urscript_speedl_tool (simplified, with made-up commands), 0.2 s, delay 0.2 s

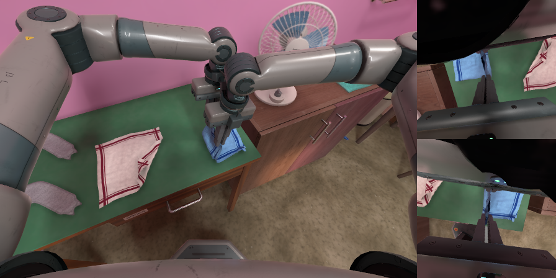R 36 507 351, -14 99 1, 92 13 36, 7. L 4 504 434, -10 99 -9, -93 -12 -36, 2. Base. Head 0 54. Camera 710, 0 82 58, 100 0 0

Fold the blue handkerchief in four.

right: speedl(in_tool([0.009, 0.115, 0.013, 0.23, 0.02, 0.06]), a=5)
right: rq_move(244)
left: speedl(in_tool([-0.012, -0.121, 0.013, -0.22, -0.01, 0.05]), a=5)
left: rq_move(245)
set_base([0.000, 0.000, 0.00])
set_head([0.00, 0.00])
